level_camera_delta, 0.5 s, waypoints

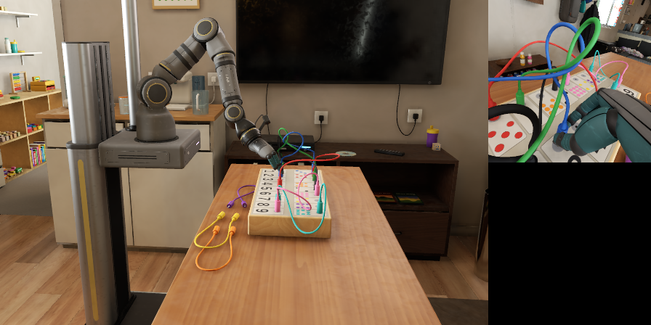R 107 378 1309, 53 84 12, 24 -1 -97, 2, tips 14 28 104, 14 48 105, 6 38 53. Base. Camera 465, 0 26 97, 100 0 0

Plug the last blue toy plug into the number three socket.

R499510505500500500498t501527488i506473485m500500500 B500500500
